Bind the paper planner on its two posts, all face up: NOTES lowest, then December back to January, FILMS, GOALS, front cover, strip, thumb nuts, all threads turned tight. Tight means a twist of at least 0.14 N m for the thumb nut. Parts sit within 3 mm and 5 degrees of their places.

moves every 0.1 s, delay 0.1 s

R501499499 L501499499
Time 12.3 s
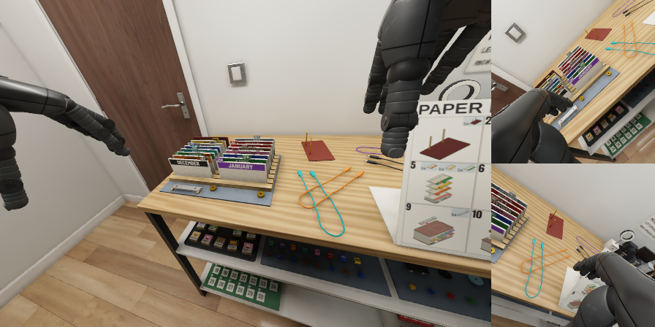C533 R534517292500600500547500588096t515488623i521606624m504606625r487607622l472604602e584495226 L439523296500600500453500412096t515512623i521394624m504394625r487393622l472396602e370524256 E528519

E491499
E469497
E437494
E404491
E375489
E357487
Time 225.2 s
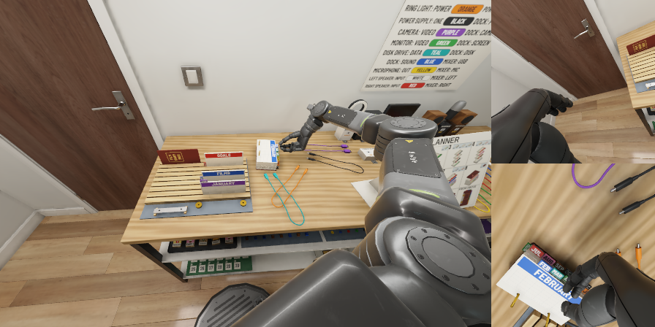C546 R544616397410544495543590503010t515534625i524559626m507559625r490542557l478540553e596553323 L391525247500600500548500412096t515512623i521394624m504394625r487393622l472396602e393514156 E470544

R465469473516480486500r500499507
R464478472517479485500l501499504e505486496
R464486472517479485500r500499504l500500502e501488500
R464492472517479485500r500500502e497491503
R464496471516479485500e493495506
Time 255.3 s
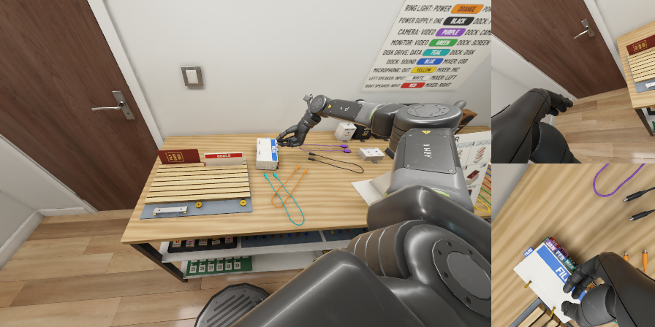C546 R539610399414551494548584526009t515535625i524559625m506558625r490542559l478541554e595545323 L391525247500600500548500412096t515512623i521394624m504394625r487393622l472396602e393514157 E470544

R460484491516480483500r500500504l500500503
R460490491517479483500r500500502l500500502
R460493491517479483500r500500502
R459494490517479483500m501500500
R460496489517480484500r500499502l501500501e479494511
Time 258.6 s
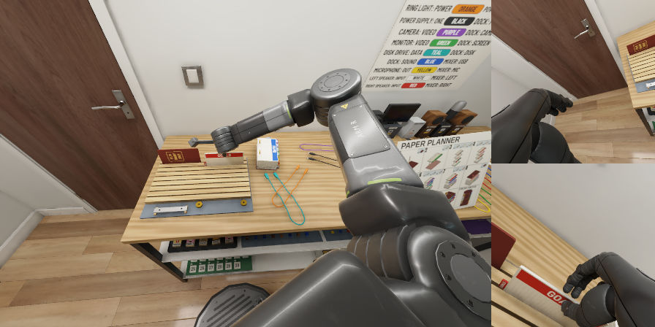C546 R480618384499598519494481598010t515535625i524559625m507559625r490540566l479539560e552539339 L392524247500600500548500412096t515512623i521394624m504394625r487393622l472396602e394513157 E470544

hold
R501501500
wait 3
Rt500506500i500496500m500494500
hold
Rt500506500i500495500m500494500
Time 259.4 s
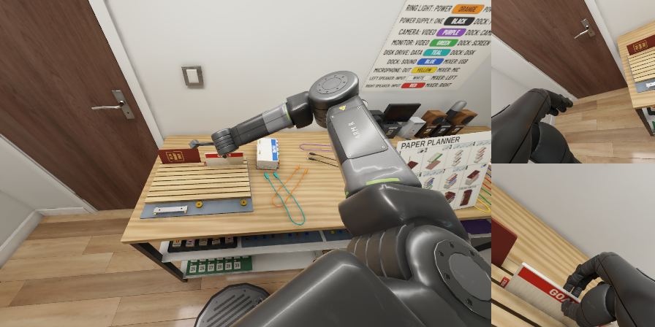C546 R480619384499598519494481598005t515537625i524557625m507557626r490540566l479539560e551539340 L392524247500600500548500412096t515512623i521394624m504394625r487393622l472396602e394513157 E470544

Rt500501499i500495500m499499499
Rt500504499i499499500m499498499
Rt501511497i499497499m499495498r500500499l500500499
Rt501518494i498495497m500492497r500500497l501500497
Rt502520492i498492496m500490495
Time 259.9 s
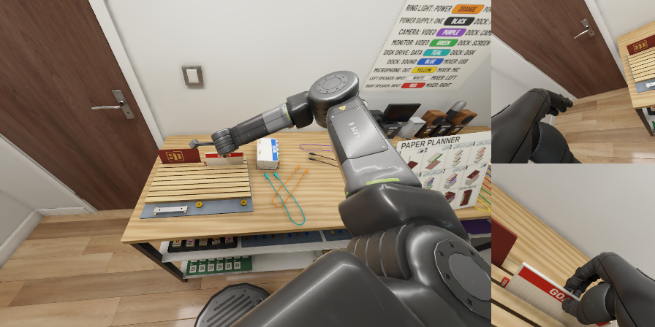C546 R480619384499598519494481598000t515539625i524555626m506555626r490540566l478539559e551539340 L392524247500600500548500412096t515512623i521394624m504394625r487393622l472396602e394513157 E470544

Rm499490495r500500497
Rt502518493i498491497r500500497l501500497
hold
Rr500500497
R500494500r500500497l500500498
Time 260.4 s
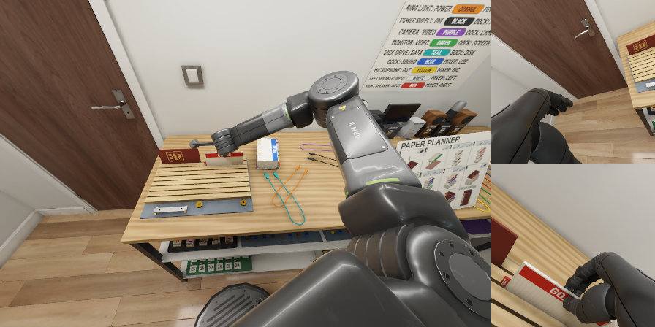C546 R480619384499598519494481598000t515540624i524555625m506554626r491540561l480539555e551539340 L392524247500600500548500412096t515512623i521394624m504394625r487393622l472396602e394513157 E470544

R500484500
R500468500
R501453501t502518493m500490495r499501498l500501499
R501442500
R501439500e512468490
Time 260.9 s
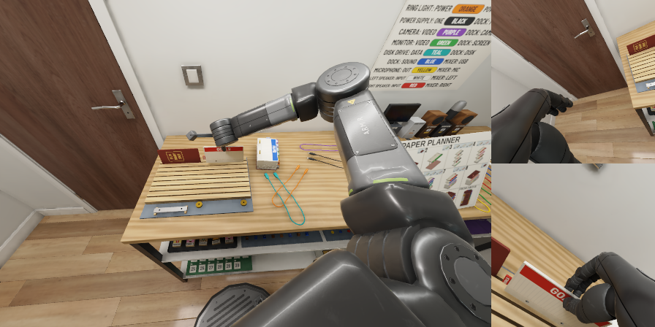C546 R480605384499598519494481598000t515540625i523554625m506554626r490540558l479540553e555531337 L392524247500600500548500412096t515512623i521394624m504394625r487393622l472396602e394513156 E470544

R509447503496504503500r500501499l500501499
R521462507489510509500
R533479510484515515500
R539487513482518518500t501518493r500501499l500501499
R540495513482518518500
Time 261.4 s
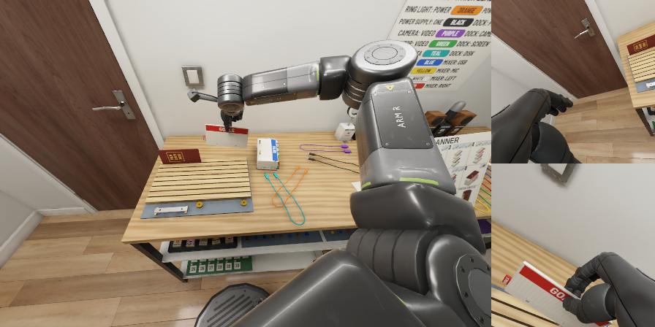C546 R489585386486599505511496599000t515540625i524554625m507554626r490541557l478541551e570527333 L391525247500600500548500412096t515512623i521394624m504394625r487393622l472396602e394514157 E470544

R540498512481518518500
R540502512481519518500r500502499
R539505511481518517500
R539508511481518517500
R539510511482518518500
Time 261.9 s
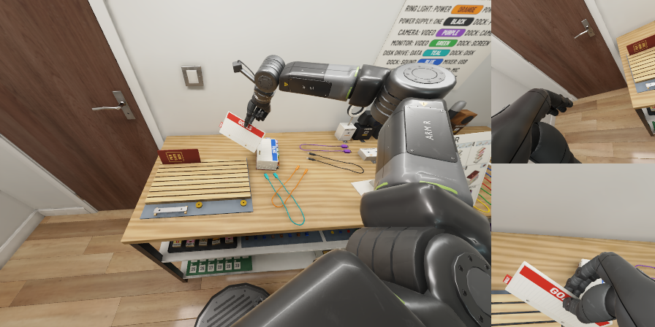C546 R507586391453587484536535586000t515540625i524554625m507554626r490543555l478542551e586535328 L391525247500600500548500412096t515512623i521394624m504394625r487393622l472396602e394514157 E470544

R540513511481519518500e524514488
R539515510481519518500
R538515510482518517500
R539518509482518517500
R538520509481519518500
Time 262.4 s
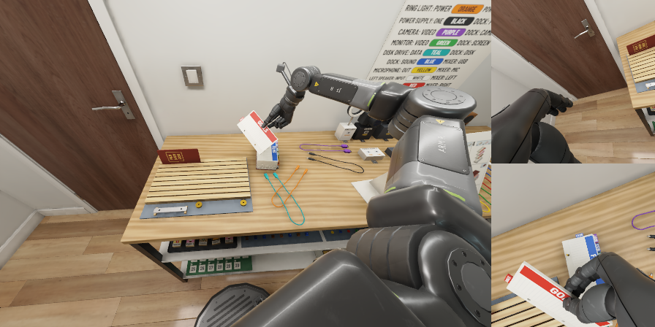C546 R526592395423561481543572555000t515540625i524554625m507554626r490543555l478542551e596543323 L391525247500600500547500412096t515512623i521394624m504394625r487393622l472396602e394513157 E470544

R537524508481519518500
R536529508482518517500
R537536508483518517500
R532540507484516516500
R527544505486514513500
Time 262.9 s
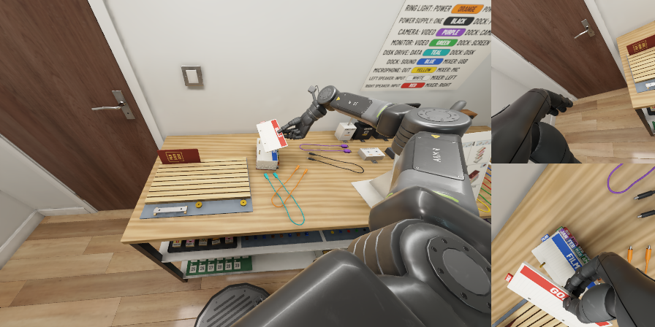C546 R545606400404528495527595517000t515540625i524554625m507554626r490543555l478542551e598553322 L391525247500600500548500412096t515512623i521394624m504394625r487393622l472396602e394514157 E470544

R520539504489511510500
R514529503493507507500
R507517502496505504500
R502507500
hold
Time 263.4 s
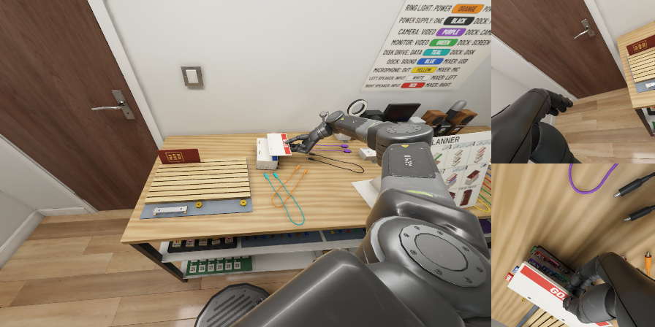C546 R553621402401514507514599499000t515540625i524554625m507554626r490543555l478542551e594561324 L391524247500600500548500412096t515512623i521394624m504394625r487393622l472396602e394513156 E470544

hold
hold
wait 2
R498499500
R497499500
hold
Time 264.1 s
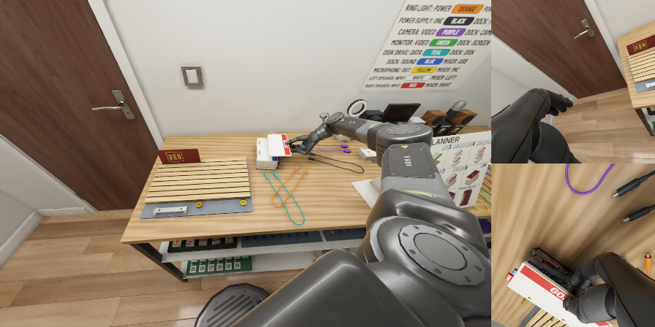C546 R553621401401515507515599499000t515540625i524554625m507554626r490543555l478542551e594561324 L391525247500600500548500412096t515512623i521394624m504394625r487393622l472396602e394513157 E470544

hold
hold
R490496501
R482494502501500499500
R475493503502500498500e498492503
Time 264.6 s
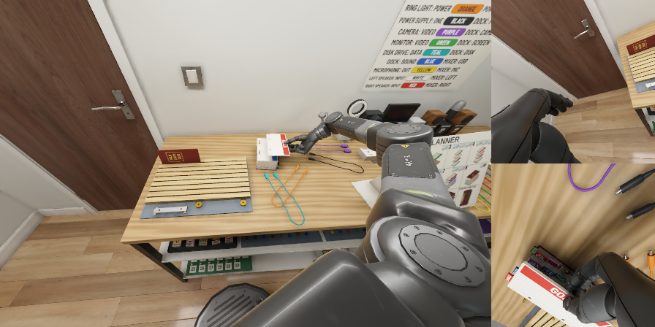C546 R549620402401515507515599500000t515540625i524554625m507554626r490543555l478542551e594560324 L391524247500600500548500412096t515512623i521394624m504394625r487393622l472396602e393513157 E470544

R475495503502500497500e497491502
R480498501
R488502499
R494505499
R496504499
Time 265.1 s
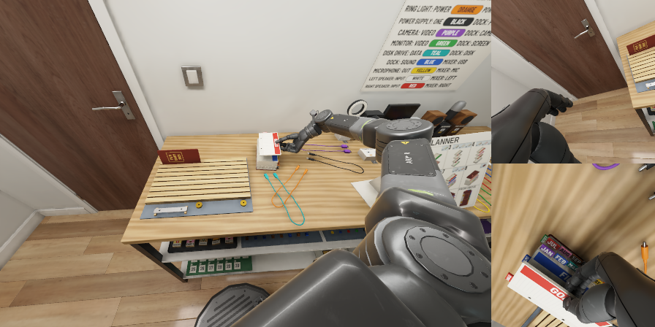C546 R541620403402517507518598501000t515540625i523554625m507554626r490543555l478542551e593558325 L391525247500600500548500412096t515512623i521394624m504394625r487393622l472396602e394514157 E470544

R497504500
R497503500
R497502499
R497501499500500499500
R498500500500500496500
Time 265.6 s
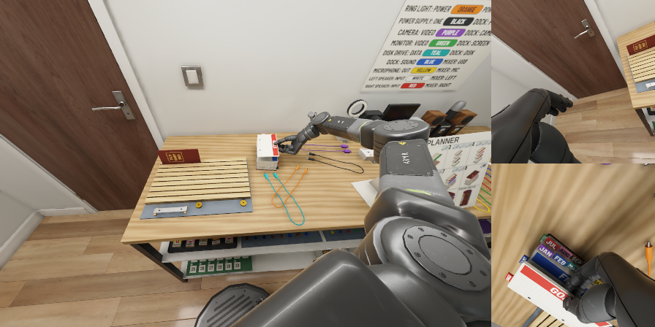C546 R540622402402518507518598501000t515540625i523554625m507554626r490543555l478542551e593559325 L391525247500600500548500412096t515512623i521394624m504394625r487393622l472396602e394514157 E470544

R498499500500500493500
R498498500500500492500
R499498500499500491500
R499498501499500492500
R498497501500500494500
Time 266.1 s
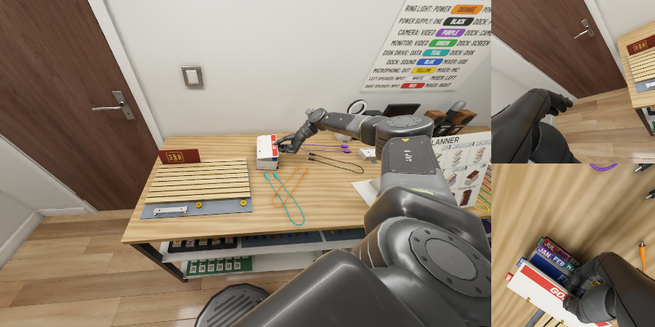C546 R540622402405531507531595500000t515540625i523554625m507554626r490543555l478542551e592556326 L391525247500600500548500412096t515512623i521394624m504394625r487393622l472396602e394514157 E470544

hold
hold
hold
hold
R499500500500500499500
R499500500500500497500
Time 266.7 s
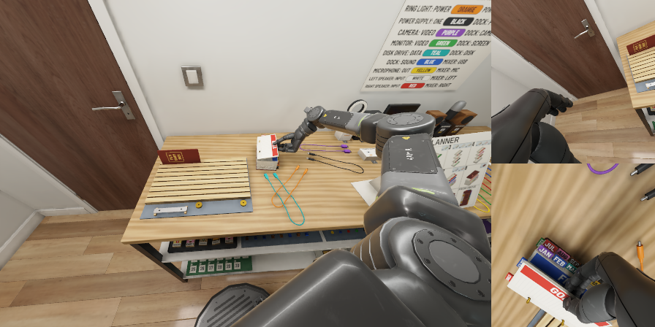C546 R539622403406533507534594501000t515540625i523554625m507554626r490543555l478542551e592555326 L391525247500600500548500412096t515512623i521394624m504394625r487393622l472396602e394514157 E470544

hold
hold
hold
Rt500513495i499493497m499494497
Rt500505499i500498499m500498499
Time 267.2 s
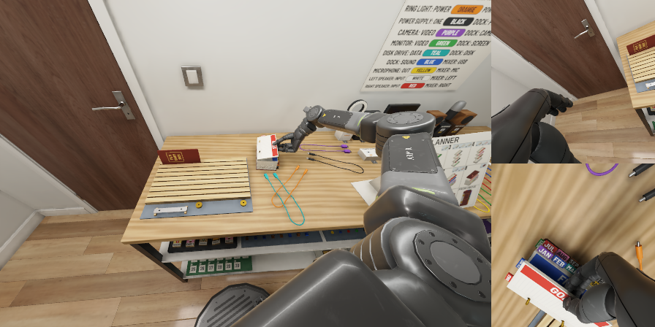C546 R539622403407536507536593501000t515540625i524554625m507554626r490543555l478542551e592554326 L391525247500600500548500412096t515512623i521394624m504394625r487393622l472396602e394514157 E470544

Rt500499500i500501500m500501500
Rt500499500i500502500
Rt500499500i499502500m500502500
Rt500498500i500502500m500502500
Rt500496499i500504500m500504499
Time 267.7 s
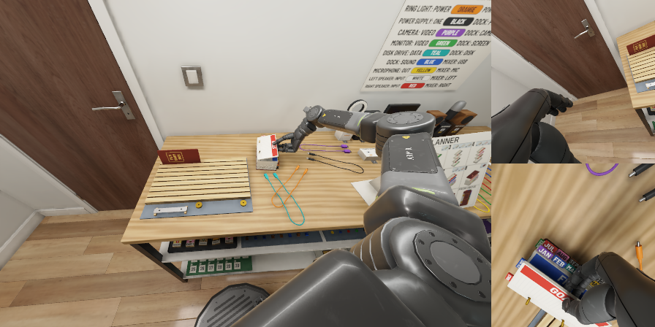C546 R539622403407536507536593501004t515538625i523557625m507556626r490543555l478542551e592554326 L391525247500600500548500412096t515512623i521394624m504394625r487393622l472396602e394514157 E470544

Ri500503500m500503500
Rt500498500i500501500m500503500
hold
Rm500503500
hold
R501500501m500503501
